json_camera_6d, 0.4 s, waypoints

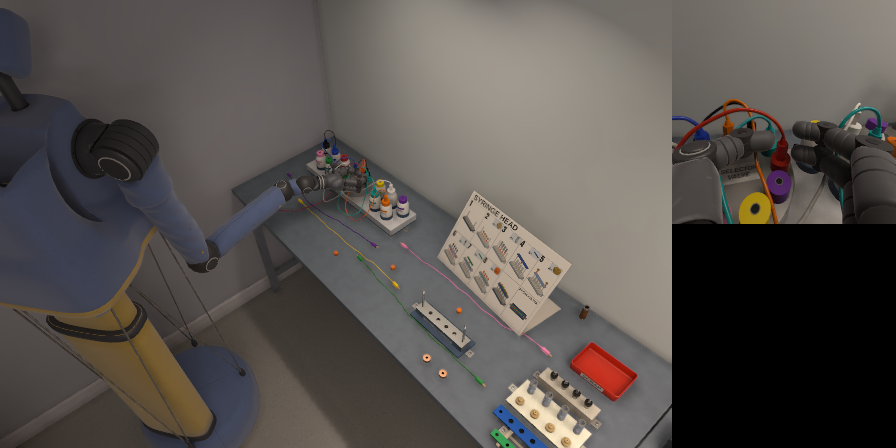R 120 -204 2003, 94 -16 30, 33 59 -73, 19, tips 0 -22 159, 15 19 160, -15 19 160. Base. Camera 1402, -10 -71 -70
{"arm": {"position": [0.120, -0.204, 2.003], "rotation": [0.055, -0.789, -0.612, 0.333, 0.592, -0.734], "gripper": 0.019, "thumb": [0.000, -0.022, 0.159], "index": [0.015, 0.019, 0.160], "middle": [-0.015, 0.019, 0.160]}, "base": [0.000, 0.000, 0.000]}

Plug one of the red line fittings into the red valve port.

{"arm": {"position": [0.120, -0.204, 2.004], "rotation": [0.054, -0.789, -0.612, 0.333, 0.592, -0.734], "gripper": 0.018, "thumb": [0.000, -0.022, 0.159], "index": [0.015, 0.019, 0.160], "middle": [-0.015, 0.019, 0.160]}, "base": [0.000, 0.000, 0.000]}
